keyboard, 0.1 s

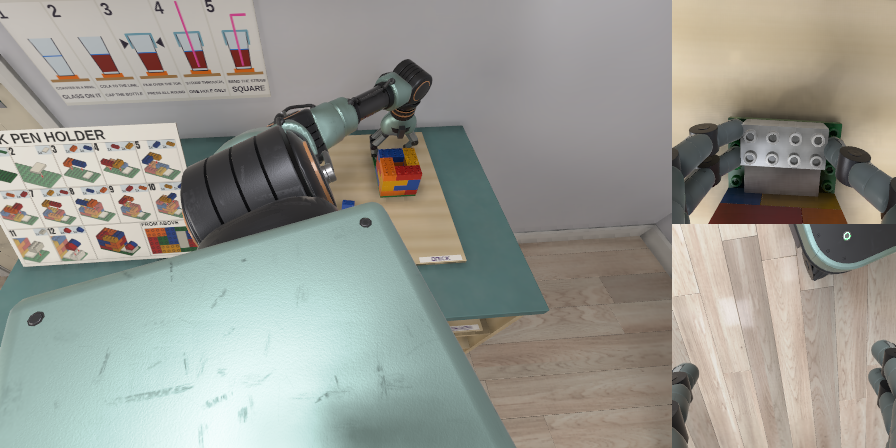R 296 845 -318, 0 100 0, 2 0 100, 126, tips 0 -75 146, 12 74 147, -12 74 147. L 156 616 676, -3 99 14, 100 2 7, 58, tips 0 38 144, 12 -37 146, -12 -37 146. Base. Head 71 55. Camera 1453, 0 82 57, 100 0 0

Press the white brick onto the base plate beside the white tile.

L> r3 w1 z2 thumb 0 1 0 index 0 -2 0 middle 0 -2 0
